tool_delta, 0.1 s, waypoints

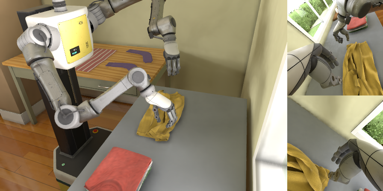R 57 602 757, 0 100 0, 90 0 -43, 32, tips 15 26 134, 25 74 135, 7 75 135, -11 75 131. L 105 486 1007, 0 100 0, -16 0 99, 32, tips 15 -26 134, 25 -74 135, 7 -75 135, -11 -75 131. Base. Camera 700, -3 53 85, 100 5 0

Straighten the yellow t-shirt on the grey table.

R498495510500500500497t501504500i500500500m500500500r500498500 L501500500500501501501t500500500i500500500m500500500r500500500 B500500500
